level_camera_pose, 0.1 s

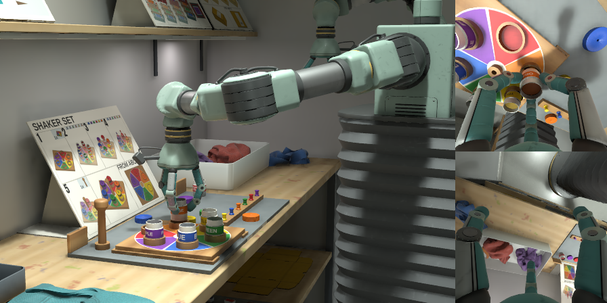R 302 141 2092, 0 100 0, -50 0 -87, 142, tips 0 -82 147, 71 41 147, -71 41 147. L -111 373 1487, 0 100 0, -71 0 71, 32, tips 0 24 146, 21 -12 146, -21 -12 146. Base. Camera 447, 0 16 99, 100 0 0
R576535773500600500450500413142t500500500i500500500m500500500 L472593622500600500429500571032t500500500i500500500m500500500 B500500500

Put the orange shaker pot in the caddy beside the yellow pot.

L472595622500600500429500571017t500486494i481509491m518510491
